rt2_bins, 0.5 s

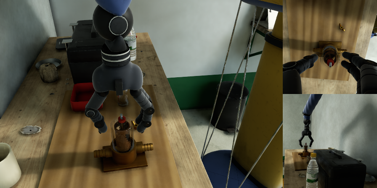R 731 68 137, -1 0 -100, -94 33 0, 73, tips 0 -49 177, 15 47 178, -15 47 178. Camera 892 490 531, -38 -74 -56, -88 47 -1

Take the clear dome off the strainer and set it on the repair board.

0 128 129 122 128 128 128 134 128 130 128 128 126 128 128 126 128
